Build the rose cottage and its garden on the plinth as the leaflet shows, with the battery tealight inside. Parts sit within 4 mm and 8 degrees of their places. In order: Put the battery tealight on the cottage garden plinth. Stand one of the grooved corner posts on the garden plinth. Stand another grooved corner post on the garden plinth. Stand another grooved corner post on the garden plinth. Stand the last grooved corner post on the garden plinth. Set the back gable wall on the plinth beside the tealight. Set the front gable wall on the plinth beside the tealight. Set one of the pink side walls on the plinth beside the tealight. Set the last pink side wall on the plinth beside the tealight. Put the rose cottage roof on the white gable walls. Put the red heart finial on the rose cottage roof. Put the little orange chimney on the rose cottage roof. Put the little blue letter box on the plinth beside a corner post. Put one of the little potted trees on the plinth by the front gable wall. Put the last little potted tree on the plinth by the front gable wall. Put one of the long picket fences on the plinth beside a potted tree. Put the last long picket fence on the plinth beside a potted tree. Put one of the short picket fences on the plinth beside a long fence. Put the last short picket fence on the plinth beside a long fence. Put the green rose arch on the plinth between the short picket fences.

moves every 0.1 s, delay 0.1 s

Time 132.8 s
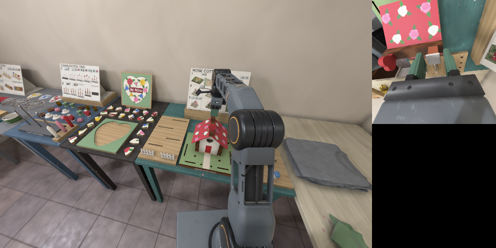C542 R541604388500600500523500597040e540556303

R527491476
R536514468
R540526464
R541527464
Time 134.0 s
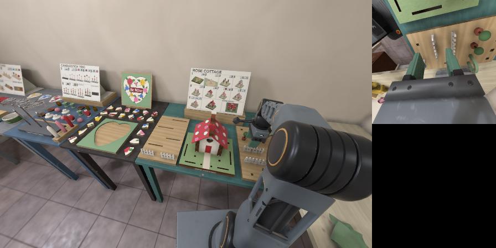C542 R584624348499600500522500597048e549545276

R541528464
R541527464
R539526466
R536524469499500499500
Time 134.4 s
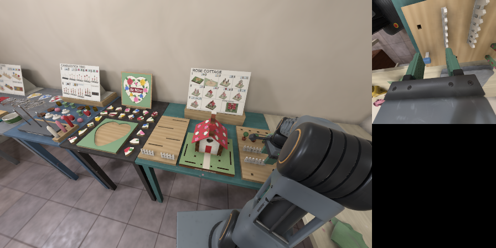C542 R601636332499600500522500597048e554545275

R528519476
R520513483
R510506492
R504502498
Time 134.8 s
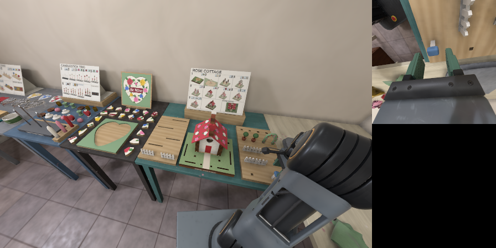C542 R613644321499600500522500597048e560547276

hold
hold
hold
R500508500500500499500
R501516501500500499472
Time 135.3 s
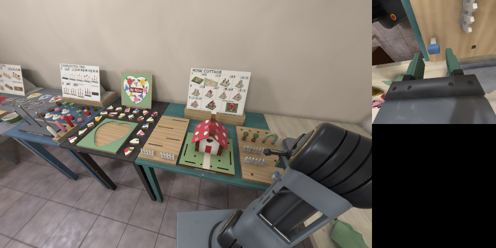C542 R614644321500600499522501597048e560547276

R501520501
R501517500
R500510499
hold
